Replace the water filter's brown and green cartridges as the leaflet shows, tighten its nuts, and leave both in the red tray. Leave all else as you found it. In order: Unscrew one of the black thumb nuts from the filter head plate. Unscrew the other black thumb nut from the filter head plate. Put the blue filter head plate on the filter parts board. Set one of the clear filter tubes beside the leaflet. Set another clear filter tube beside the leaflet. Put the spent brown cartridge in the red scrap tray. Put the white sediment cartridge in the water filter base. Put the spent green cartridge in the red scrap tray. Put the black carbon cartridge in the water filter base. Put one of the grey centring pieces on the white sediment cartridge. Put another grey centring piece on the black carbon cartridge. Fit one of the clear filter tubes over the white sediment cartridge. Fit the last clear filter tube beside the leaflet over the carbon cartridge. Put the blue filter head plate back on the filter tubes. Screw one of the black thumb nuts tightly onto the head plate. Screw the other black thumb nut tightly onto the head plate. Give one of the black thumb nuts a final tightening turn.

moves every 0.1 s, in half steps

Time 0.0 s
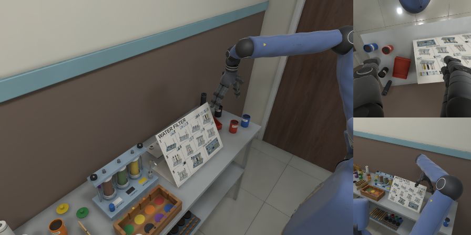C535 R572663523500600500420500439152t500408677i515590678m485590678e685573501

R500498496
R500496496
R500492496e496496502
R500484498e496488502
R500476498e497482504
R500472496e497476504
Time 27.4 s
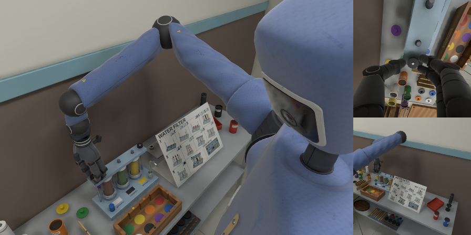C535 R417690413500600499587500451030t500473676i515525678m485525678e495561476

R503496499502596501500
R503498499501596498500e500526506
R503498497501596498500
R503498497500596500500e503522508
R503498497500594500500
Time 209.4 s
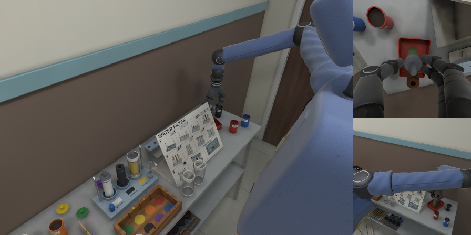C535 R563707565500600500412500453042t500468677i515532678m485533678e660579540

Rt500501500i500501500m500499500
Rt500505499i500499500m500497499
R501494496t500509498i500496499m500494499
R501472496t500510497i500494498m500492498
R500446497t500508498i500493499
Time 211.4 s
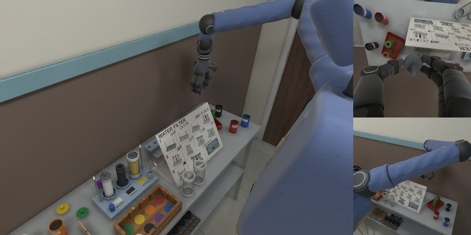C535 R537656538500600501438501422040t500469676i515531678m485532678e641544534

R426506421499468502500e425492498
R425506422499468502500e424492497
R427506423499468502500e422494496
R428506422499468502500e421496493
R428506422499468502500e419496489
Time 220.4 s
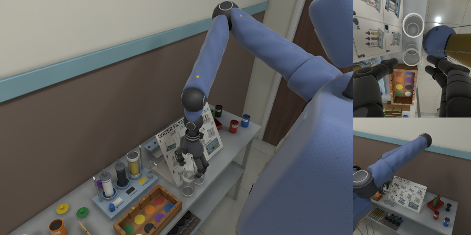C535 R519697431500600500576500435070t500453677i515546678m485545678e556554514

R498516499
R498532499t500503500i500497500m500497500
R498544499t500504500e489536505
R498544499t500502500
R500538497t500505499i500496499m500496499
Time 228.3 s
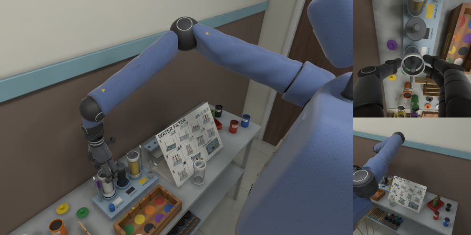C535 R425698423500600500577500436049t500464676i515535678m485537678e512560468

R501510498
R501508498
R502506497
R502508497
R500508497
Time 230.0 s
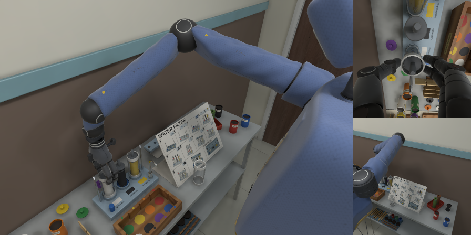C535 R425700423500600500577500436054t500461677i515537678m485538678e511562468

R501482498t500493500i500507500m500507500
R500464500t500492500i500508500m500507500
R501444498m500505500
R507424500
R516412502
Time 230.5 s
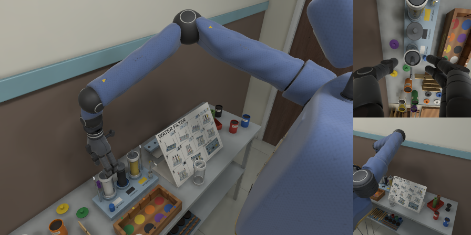C535 R426686423500600500577501436070t500453677i515545678m485545678e514555469

R540426506e531450522
R561452511e539460538
R582482519e545478554
R597504522e550490565
R603516524e551498566
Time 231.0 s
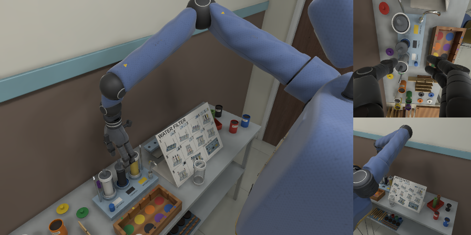C535 R446679428499600500577501436070t500453677i515545678m485545678e526544481

R604518523e551500563
R605520521e552504562
R603518522e553504560
R603520522e552506554
R601520520e552506552
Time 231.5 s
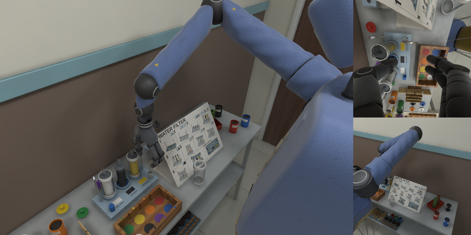C535 R475685435499600500577501436070t500453677i515545678m485546678e541544498

R601520520e553510553
R603518522e556510552
R603520522e557512551
R603520522e558510546
R601518520e561510546
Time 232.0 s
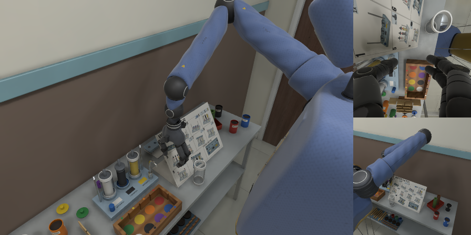C535 R500690441499600500577501436070t500453677i515545678m485546678e557545511

R601518520e562516547
R601520520e565516546
R599518519e566514545
R586514517e559516537
R568512512e548512529
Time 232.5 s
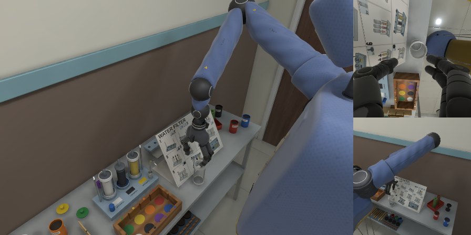C535 R529696448499600500577501436070t500453677i515545678m485546678e573549523

R544510507501502498500e535510523
R527504504e526506516
R513500499
hold
hold
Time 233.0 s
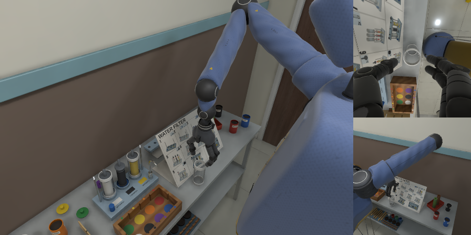C535 R534697449500600500576500435070t500453677i515545678m485546678e577550525

hold
hold
R500514497
R498532499t500503500i500498500m500497500e503552520
R498544499t500504499i500497500
R498546499500500500500t500503500i500498500
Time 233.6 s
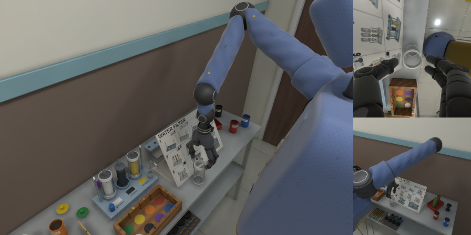C535 R534702449500600500576500435068t500454677i515544678m485544678e576558527

R500538497t500505499i500496500m500496499e501548513
R501526496t500504500i500496500m500496500e510548517
R501514496t500505500i500495500m500495500
R500506497t500504500i500495500m500495500
R500502497t500505500i500495500m500495500
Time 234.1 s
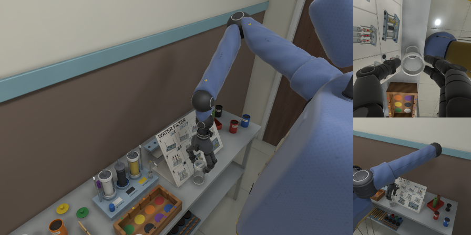C535 R533710449500600500576500435054t500461676i515538678m485538678e575567529

Rt500500501i500500501m500499500
Rt500505499i500497499m500496499
Rt500510497i500493498m500492498
R500494497t500515496i500489498m500489498
R501472496m500489498
R501446496t500514497i500489498m500487498
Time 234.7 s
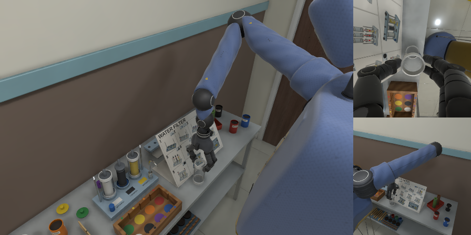C535 R533707449500600500576500435049t500464676i515535678m485537678e576565529

R500420497500500500500e534438497
R500404497e542422496
R500400497e546422494
R500406497e545430493
R500426497e539446493
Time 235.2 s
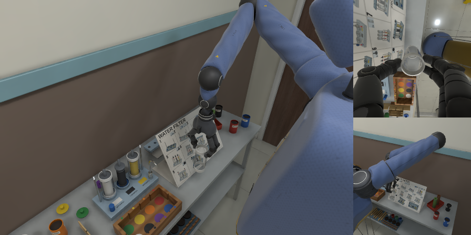C535 R534682449500600500576500435049t500464676i515535678m485536678e585545526

R500448497e530464497
R500472497
hold
hold
hold
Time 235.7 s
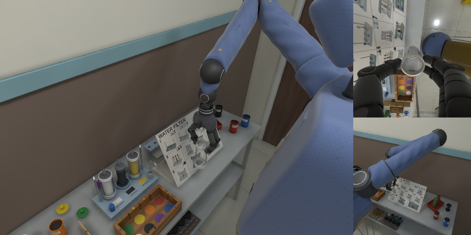C535 R533678449500600500576500435049t500464676i515535678m485536678e588540525

hold
R499496494
hold
hold
hold
B500503502
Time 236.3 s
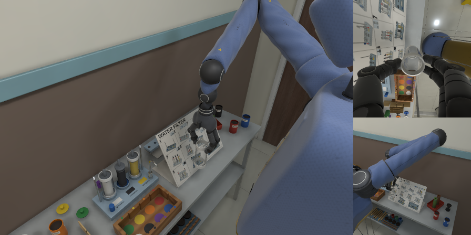C535 R533678449500600500576500435049t500464676i515535678m485536678e588540525

B502512509
B503525519
B504537527
R491498488 B506547535
B506555541
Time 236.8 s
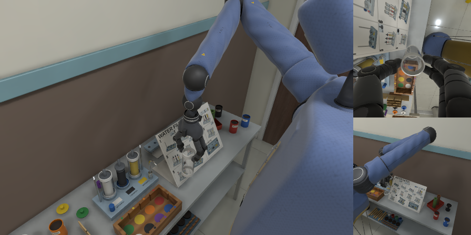C535 R514678432500600500581500442049t500464676i515535678m485536678e560540512

B506560544
B507562546
B506560545
B506555541
B505547536
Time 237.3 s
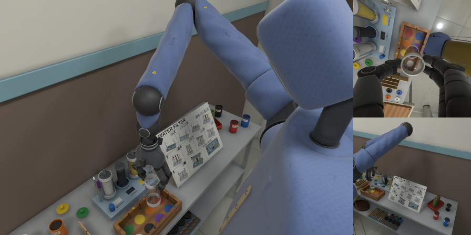C535 R478678393500600500590500456049t500464676i515535678m485536678e513540481

B504538528
B503526519
B502512509
hold
hold
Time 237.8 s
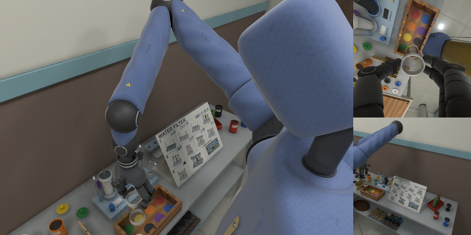C535 R467678378500600500592500461049t500464676i515535678m485536678e496540468

hold
hold
hold
R499474496
R501448504
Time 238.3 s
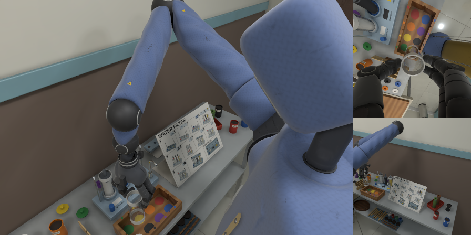C535 R466676378500600500592500461049t500464676i515535678m485536678e497539468

R495428516500502500500
R486420528500506500500e566454518
R475426546500508500500e574462522
R464442562502510499500
R457466575502512499500
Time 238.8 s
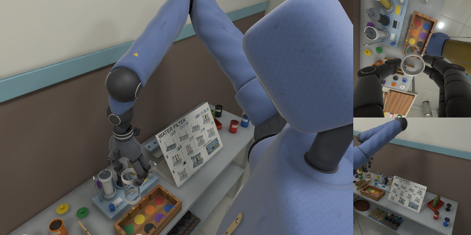C535 R462658389500600500590500456049t500464676i515535678m485536678e514529473

R451484582500514500500
R451494584500514500500e539516528
R454498585503514500500e531512522
R455500584504512502500e524516519
R455500584504512502500e520520517
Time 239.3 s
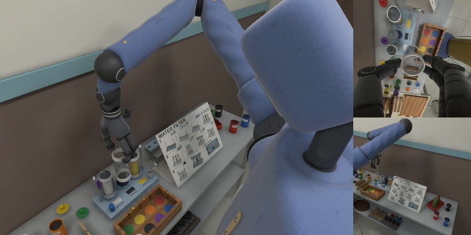C535 R448656413501600499584499445049t500464676i515535678m485536678e524532480

R454500582503514500500e514518515
R456500578503514500500e510516513
R464500565503510500500e507512510
R473498550503508500500e505510506
R482498533504506502500e502508506
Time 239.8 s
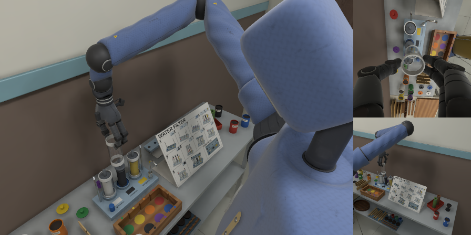C535 R438657433501600499577499436049t500464676i515535678m485536678e527536483

R489496518e501506504
R494498505501502502500e500504503
hold
R502496496
hold
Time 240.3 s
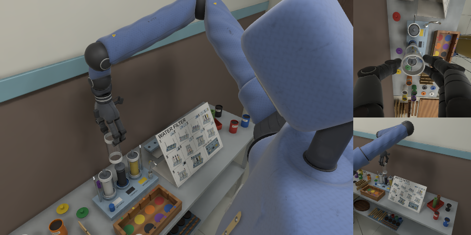C535 R436657436500600500576500435049t500464676i515535678m485536678e527536483

hold
hold
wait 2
R498496494
hold
hold
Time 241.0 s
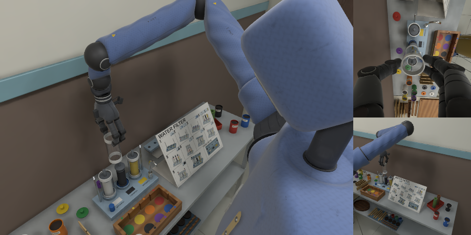C535 R436657436500600500576500435049t500464676i515535678m485536678e527536483

hold
R508518501
R515540504
R514556505
R507562502
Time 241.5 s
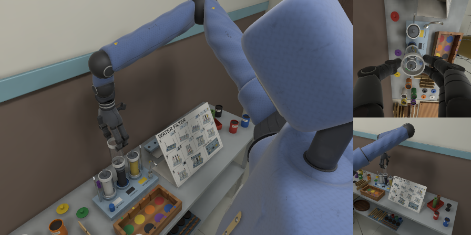C535 R438666437500600500576500435049t500464676i515535678m485536678e526540485

R503566498e483536508
R502564496e482534506
R502562496e487548512
R502562496e491572522
R503560498e493570520
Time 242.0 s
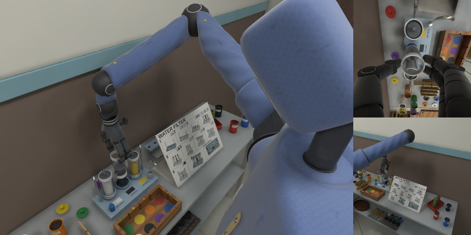C535 R438685437501600500576499435049t500464676i515535678m485536678e522553488

R502554499e491548512
R500538497
R501522494
R501508494
hold
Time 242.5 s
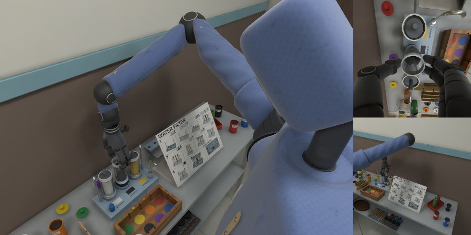C535 R438693437500600500576500435049t500464676i515535678m485536678e519560489

hold
Ri500491499m500487497
hold
hold
hold
R502498499
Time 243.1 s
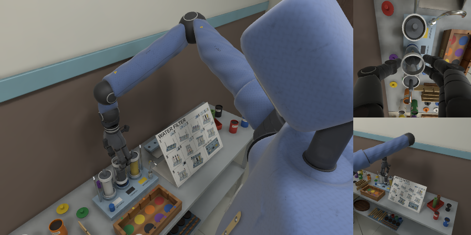C535 R438693437500600500576500435049t500464676i515535678m485536678e519560489

R502502499
R502506499
R502508499
R502508496
R502508496
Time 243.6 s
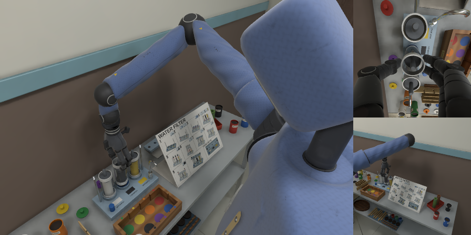C535 R438696437500600500576500435049t500464676i515535678m485536678e519562489

R502508496
R500508497
R500508497
R500508497
R502508496
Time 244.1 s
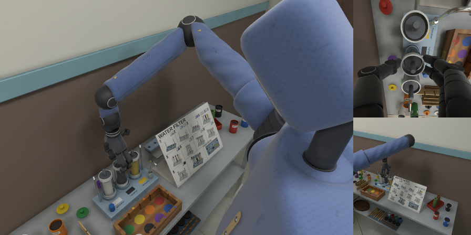C535 R438699438500600500576500435049t500464676i515535678m485536678e518564489

R502506496
R500496497
hold
hold
R502496496
hold
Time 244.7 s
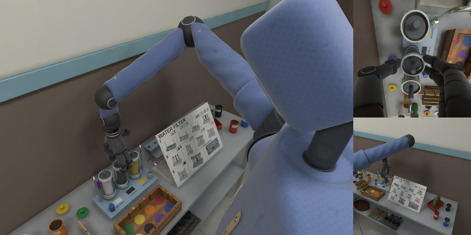C535 R438699437500600500576500435049t500464676i515535678m485536678e518564489

hold
R499492496
R499488496
R500486497
R502486496
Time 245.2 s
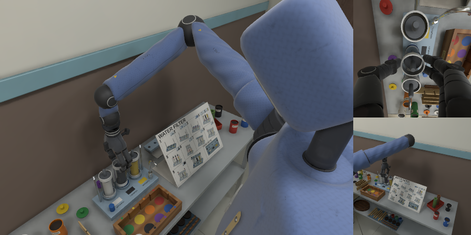C535 R438698437500600500576500435049t500464676i515535678m485536678e518563489

hold
hold
hold
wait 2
R503496500
hold
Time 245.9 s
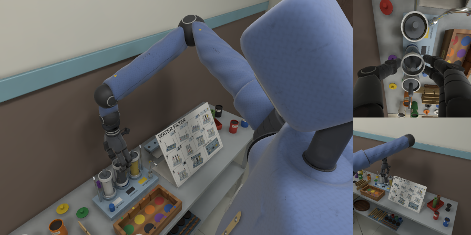C535 R438697437500600500576500435049t500464676i515535678m485536678e519563489

hold
R500498497
hold
R500496497
R502486496
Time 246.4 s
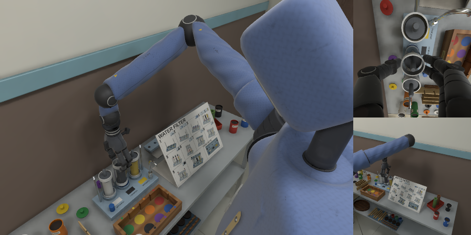C535 R438697438500600500576500435049t500464676i515535678m485536678e519563490

R502478496
R502478496
R502484496
hold
hold
R500496497
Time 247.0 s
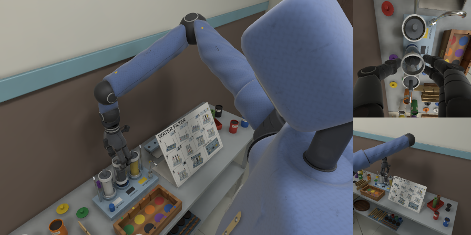C535 R438694437500600500576500435049t500464676i515535678m485536678e520561490

hold
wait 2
R503498498
R504502499
R506506501
R503508500
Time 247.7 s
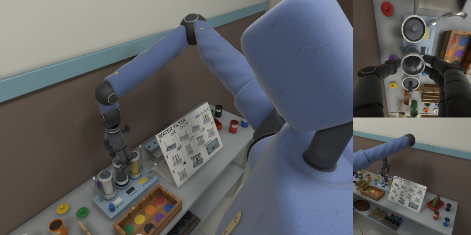C535 R439695438500600500576500435049t500464676i515535678m485536678e520562490

R500508497
R500506497
R500506497
R502508496
R502508496
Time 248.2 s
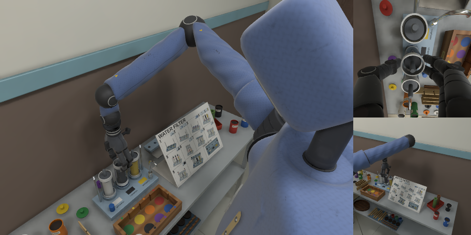C535 R439698438500600500576500435049t500464676i515535678m485536678e519564490

R500506497
R500506497
R502508496e497504500
R502508496
R500506497
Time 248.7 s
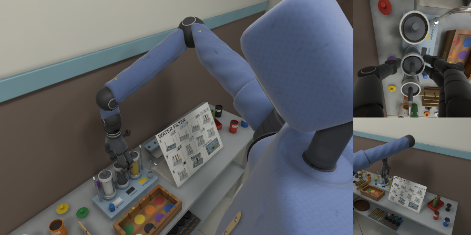C535 R439701438500600500576500435049t500464676i515535678m485536678e518565490

R500506497
R502508496
R503496498
hold
hold
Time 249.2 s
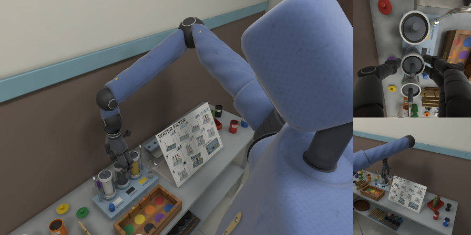C535 R439701438500600500576500435049t500464676i515535678m485536678e519565490

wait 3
R502496496t500509498i500494498m500492498
R500494497t500501500i500499500m500499500
R500490497t500499500i500501500m500501500
R500488497t500498500i500502500m500502500
R502488496t500497500i500504500m500503500
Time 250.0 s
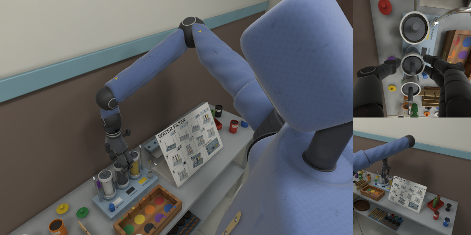C535 R439700438500600500576500435053t500461677i515536679m485538678e519565490

R500482497t500494500i500508500m500506500
R500464497t500492500i500509500m500507500
R500442497i500506500
R500418497e522460499
R503400500e532446499
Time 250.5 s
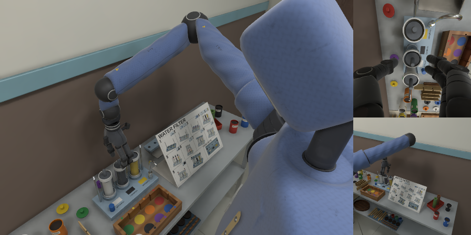C535 R439691438500600500576500435069t500454677i515545678m485545678e522558490

R510396513e541450502
R519402528t500499500i500501500m500501500e552460506
R530426550e566476515
R540450570m500501500e576492521
R549478586e578508524
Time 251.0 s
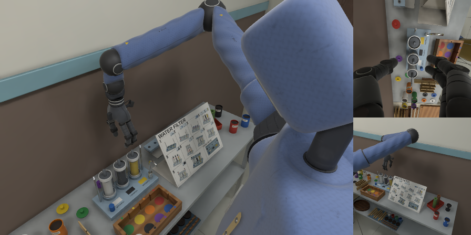C535 R444667447499600500576500435071t500453676i515546678m485546678e539549492

R551498592502500499500e579520525
R553512590e579528525
R552514589e574530522
R553514590e572530519
R553514590e573532518
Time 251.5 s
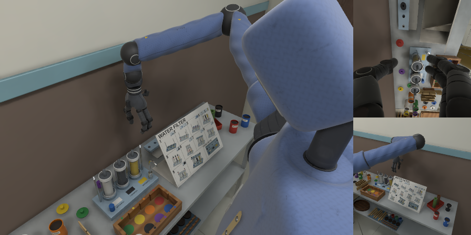C535 R457668472500600499576500435071t500452676i515546678m485546678e561555499

R555514589e568532514
R553514590e566530511
R553516590e562530509
R555516589e558530507
R553514590e554526505
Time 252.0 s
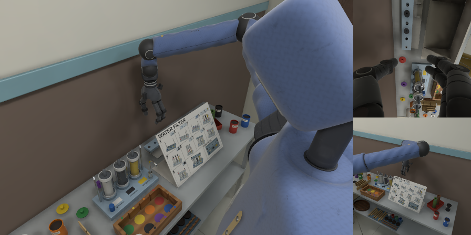C535 R473674500500600499576500435071t500452676i515546678m485546678e579563501

R553514590
R552516589
R552522586
R550536583e527528502
R545552574e517524502
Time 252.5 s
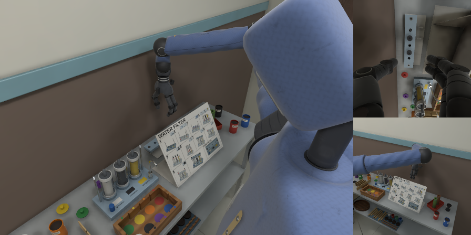C535 R487681525500600499576500435071t500452676i515546678m485546678e590571502

R533572558e502524503
R524588539e494528505
R513598520e482528506
R505598506
R502586499e482538506
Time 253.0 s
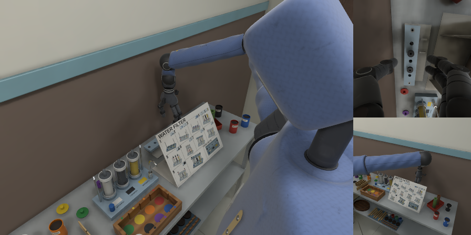C535 R493705535501600499576499435071t500452676i515546678m485546678e588577503

R501568494e489548506
R501546494e498542504
R501526494e497528502
R501510494
R499500496501498502500
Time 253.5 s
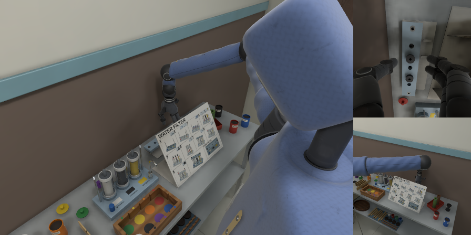C535 R493718535500600500576500435071t500452676i515546678m485546678e587585504

hold
R500496497
hold
hold
R487504482e484510502
R472514469e475522504
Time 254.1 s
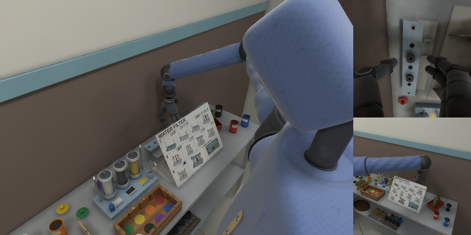C535 R492718534499600500577501436071t500452676i515546678m485546678e586586504

R465524464500502500500e465532504
R466532465i500499500e465530504
R476542475t500504500i500496500m500497500
R490550487t500502500i500498500m500498500
R499544496t500506499i500496499m500495499
